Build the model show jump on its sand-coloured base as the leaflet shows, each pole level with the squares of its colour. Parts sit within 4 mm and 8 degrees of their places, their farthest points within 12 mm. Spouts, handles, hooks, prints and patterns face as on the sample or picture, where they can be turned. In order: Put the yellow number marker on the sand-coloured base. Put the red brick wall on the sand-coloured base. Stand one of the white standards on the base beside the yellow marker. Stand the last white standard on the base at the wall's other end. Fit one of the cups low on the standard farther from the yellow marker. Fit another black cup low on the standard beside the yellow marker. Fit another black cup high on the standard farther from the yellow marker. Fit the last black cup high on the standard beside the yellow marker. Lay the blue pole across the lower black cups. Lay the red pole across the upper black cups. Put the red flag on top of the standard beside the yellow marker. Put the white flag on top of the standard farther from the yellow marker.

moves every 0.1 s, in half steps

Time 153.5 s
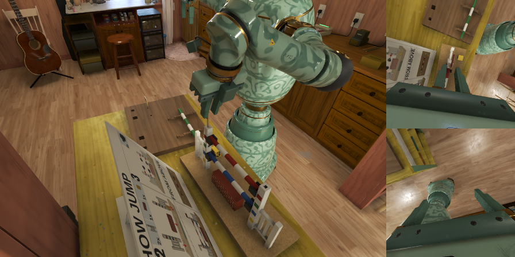C540 R497569542499600500467500594110e496542609 L514580362487596523586500551020e584555372

L482466525502502499500
L462482548
L446498573503502501500
L437508587503502503506
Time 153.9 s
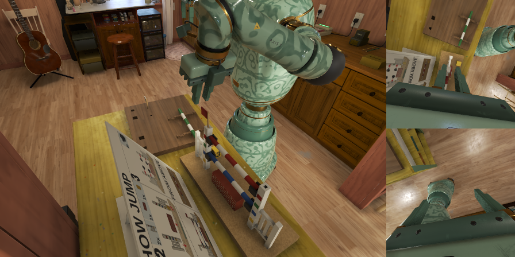C540 R497569542499600500467500594110e496542609 L507574371487596524587499550020e578552373

L431516594506504504500
L431522594506504504500
L433526593507506506500
L435528592509506505500
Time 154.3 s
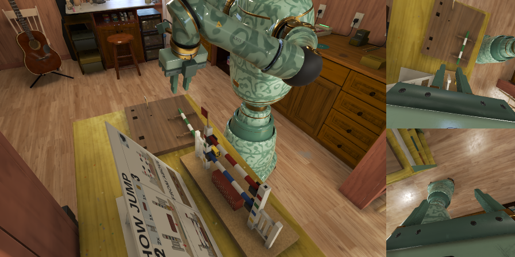C540 R497569542499600500467500594110e496542609 L493579391485595528588500547026e568555376

L434530591509506505500
L434534591506504504500
L434540591506504504500
L435546588507504506500
